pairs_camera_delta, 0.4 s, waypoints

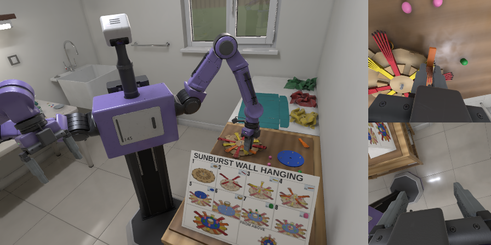R -344 123 601, 35 87 35, -52 49 -70, 94. L 332 129 1117, 1 89 45, -72 32 -62, 16. Base. Camera 791, -9 -85 -52

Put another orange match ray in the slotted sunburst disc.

R: position x=+0 y=+0 z=+0 | L: position x=-38 y=-50 z=+94 rotation rx=+0.3 ry=+5.6 rz=+3.3 grip=-16 | base forward=+0 left=+0 turn_left=+0.0
